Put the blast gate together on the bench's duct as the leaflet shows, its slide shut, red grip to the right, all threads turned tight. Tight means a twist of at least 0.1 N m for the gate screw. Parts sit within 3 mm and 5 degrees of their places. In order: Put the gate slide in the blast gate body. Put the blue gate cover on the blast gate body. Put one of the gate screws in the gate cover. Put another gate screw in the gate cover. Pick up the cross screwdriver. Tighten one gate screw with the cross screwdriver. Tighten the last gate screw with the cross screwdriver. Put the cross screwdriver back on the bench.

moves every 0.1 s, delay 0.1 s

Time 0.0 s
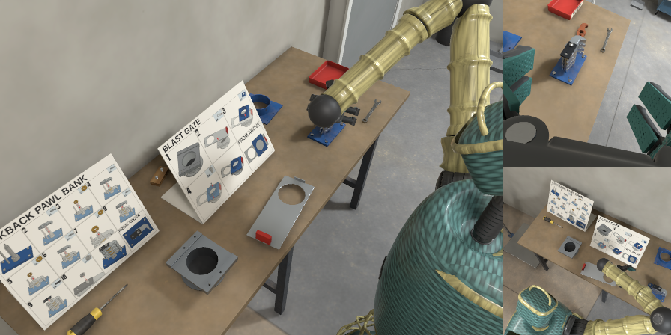C547 R562719517530559575592505460112e639632528

hold
R500498499
R500494499e500495500
R500489500e500489500
R500484500e499483500
R500480499e500480500
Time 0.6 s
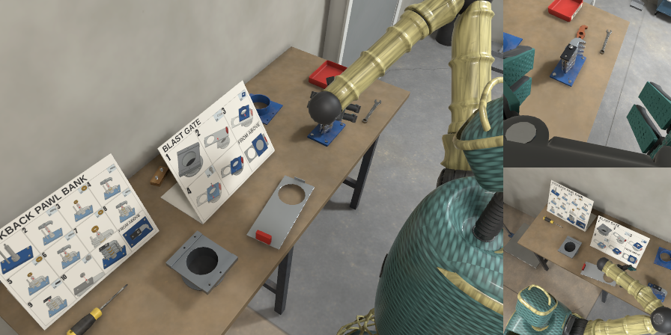C547 R562716517530559575592505460112e639629528

R500475499e502478499
R500475499e502478499
R500476499e501478499
R500479500e500479500
R499479500e499479500
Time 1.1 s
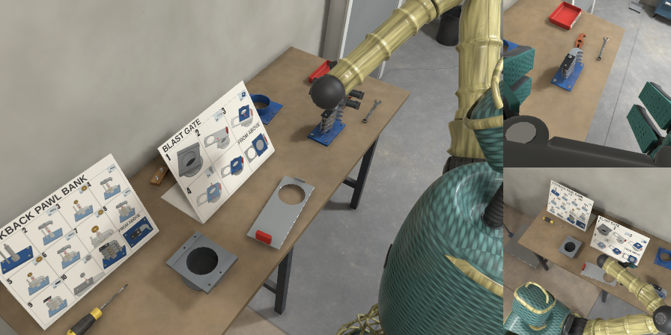C547 R562702517529559575592505460112e640618527

R500479499e499479500
R500479499e500479500
R500479499e500479500
R500478500e500479500
R500478500e500478500
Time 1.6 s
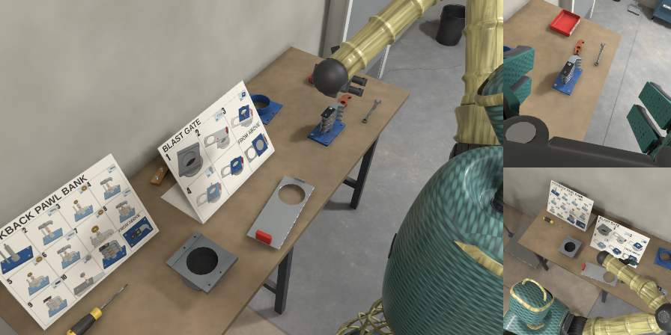C547 R562691517530559575592505460112e640606527

R500479499e499478500
R500478499e500478500
R500479499e499479500
R500479499e499479500
R499479500e500479500
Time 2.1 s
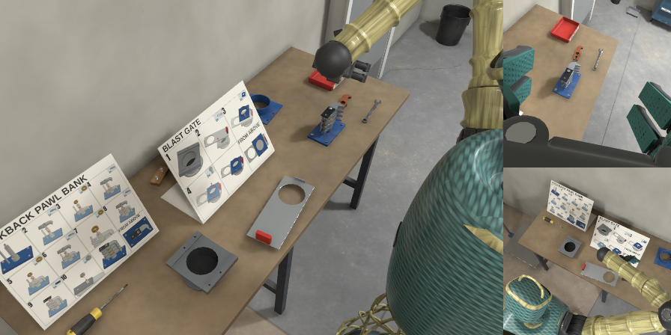C547 R562679517530559575592505460112e640594527

R499479500e500480500
R500479499e500480500
R500482499e499480501
R500486499e496482502
R500491500e497488502
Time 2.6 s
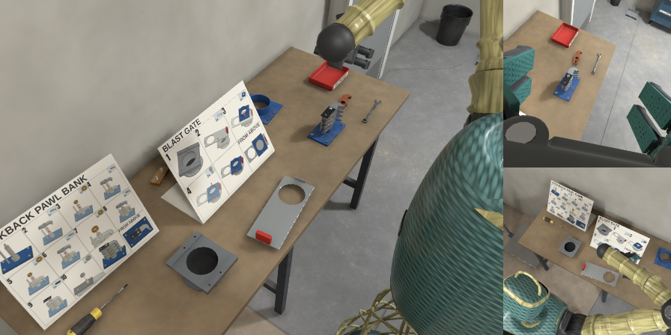C547 R562668517530559575592505460112e640583527

hold
hold
R500499499
hold
hold
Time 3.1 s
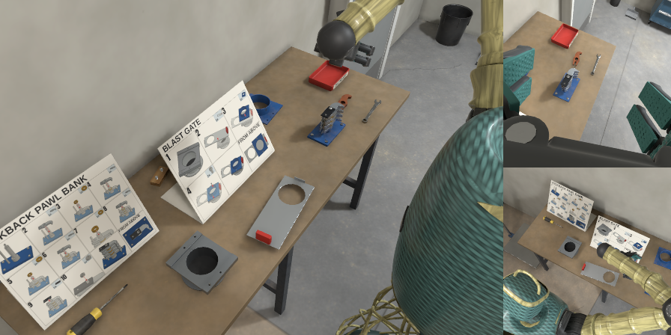C547 R562667517530559575592505460112e639580528

R493508495498504501500
R486517490496508502460
R480522488495510502460
R478524487494511503460e464505502
R480525486494512504460e466509504
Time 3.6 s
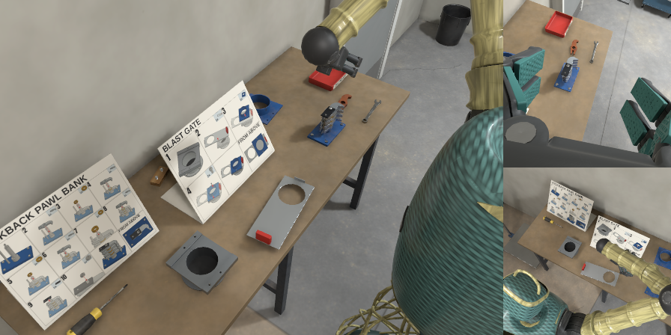C547 R555675513537564567586505449086e628579527

R482525486494512504469e469509503
R481525486494511504500e471509502
R480524486494511505500e473510502
R481524485495511505500e476510503
R482524485495511505500e477512503
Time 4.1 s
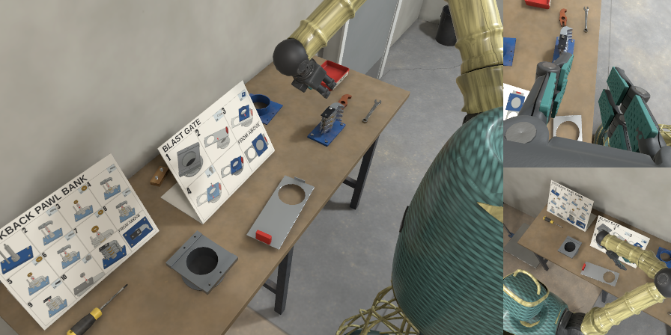C547 R545689505545574551572504430043e610583528

R483524485495511505500e479512503
R484524485495511506500e481512503
R484524484495511506500e482512503
R484524483496511506500e483513504
R485524483496511506500
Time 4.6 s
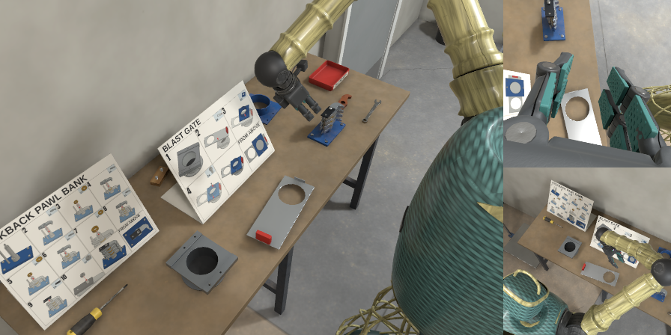C547 R535702497547581534555504417044e597590529

R485524483496511506500
R486525482496511506500
R486525481497511507500e486514503
R486525481497511507500e487515504
R486525481497511507500e487514503
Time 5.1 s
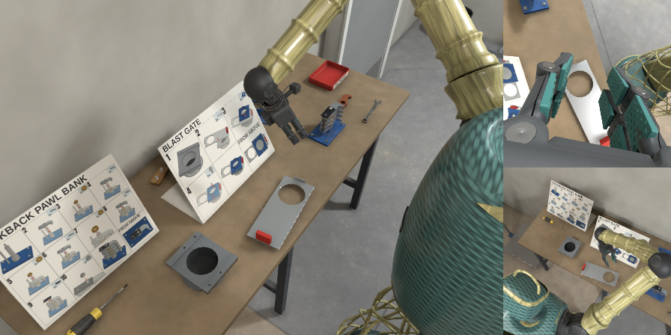C547 R527716487543588520536504407044e586597529

R486525481497512507500
R487525480497512508500
R488525480498511508500
R488524480499511507500e486512500
R489524480499511507500
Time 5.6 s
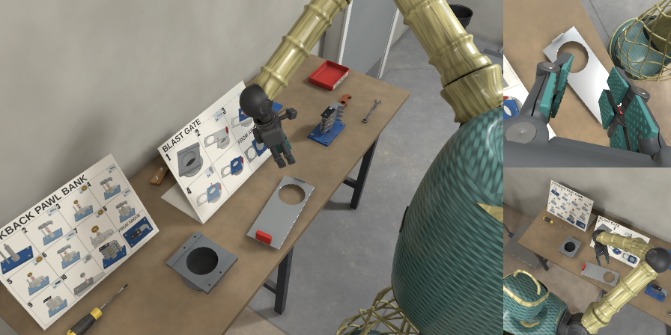C547 R520731476535593508514503401044e578603529

R489524480499511508500
R490524479499511508500
R490523479499511507500e486509497
R491523479499511507500e485509495
R492523479500511508500e483507492
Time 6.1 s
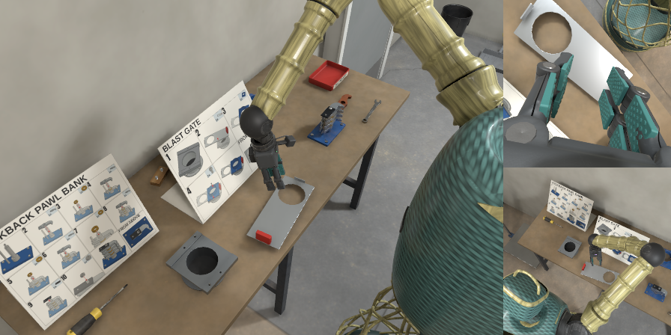C547 R514744465524597500492502400044e568609527

R493524478501511507500
R493524477501511507500
R493524477501511508500
R493523477501511508500e476503480
R494523477501512507500e474505477
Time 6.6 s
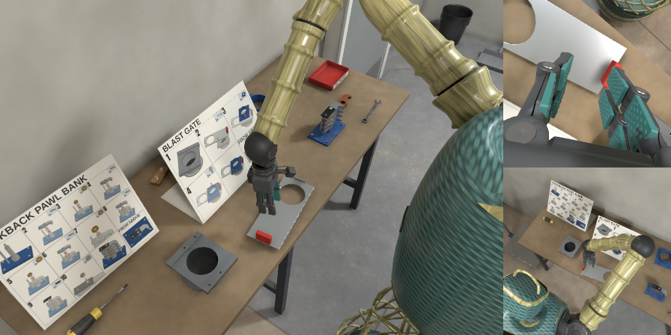C547 R510758452511599498471502404044e555611518

R494524477502512507500e472504473
R494521479502510507500
R496516483501507505500
R498509491501504503500
hold
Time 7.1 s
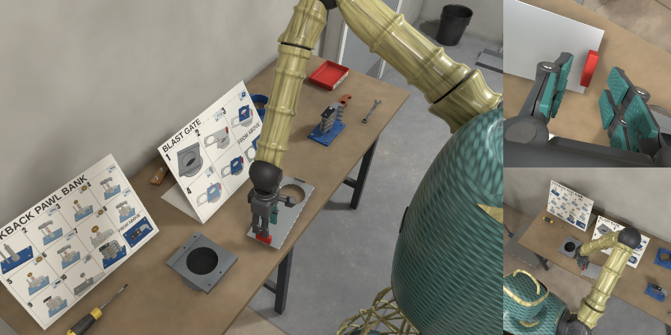C547 R507769441501600500454500411044e541614505

hold
hold
R500510499
R499521499
R499526500e488521498
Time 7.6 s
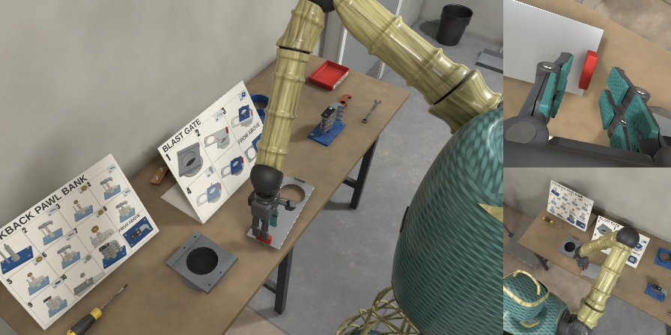C547 R507773441500600500454500411043e539615503

R499525500e490521501
R500522500
R501518500
R500510500
hold
